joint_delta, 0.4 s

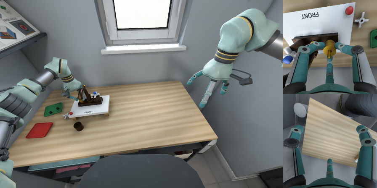R joints 105 54 -83 110 -123 133 100, 440 -281 322, 0 0 -100, 0 100 0, 142, tips 0 -82 147, 71 41 147, -71 41 147. L joints 77 43 -70 57 -139 113 96, 606 410 125, 0 -4 -100, -53 85 -4, 31, tips 0 24 146, 20 -12 147, -20 -12 147. Torso joints 428. Base. Camera 111 0 627, 72 -1 -69, -1 -100 0

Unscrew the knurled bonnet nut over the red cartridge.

R499499499498500499499500 L507501484497518488395508t500504500i504498500m496498500 B500500500
